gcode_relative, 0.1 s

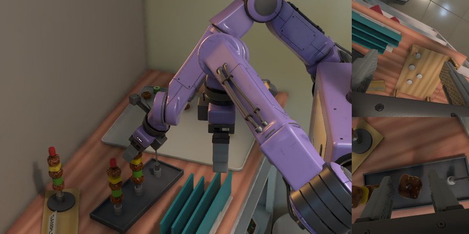R 584 -135 158, 49 -25 -84, -46 -89 0, 52. L 342 165 402, 0 0 -100, 0 100 0, 94. Base. Camera 313 1070 1089, 11 -82 -56, -99 -11 -3

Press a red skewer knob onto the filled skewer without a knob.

T1 G91 G1 X-0.8 Y0.8 Z0.5
